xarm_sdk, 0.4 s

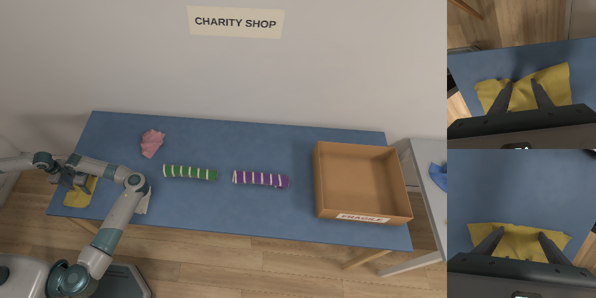R 578 23 835, -1 12 -99, -100 -4 0, 95. L 575 124 836, 0 -12 -99, 100 3 0, 51. Base. Camera 3 -807 2245, 53 7 -85, 10 -99 -2
right.set_servo_cartesian([578.5, 22.8, 835.1, 179.9, 6.9, -87.9])
right.set_gripper_position(632)
left.set_servo_cartesian([574.6, 124.2, 835.7, -180.0, 6.8, 91.6])
left.set_gripper_position(342)
base.move(0.0, 0.0, 0.0)

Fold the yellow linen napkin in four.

right.set_servo_cartesian([579.0, 22.5, 833.1, 179.8, 6.8, -88.0])
right.set_gripper_position(635)
left.set_servo_cartesian([574.5, 123.1, 846.1, -179.9, 6.8, 92.1])
left.set_gripper_position(368)
base.move(0.1, 0.0, 0.0)
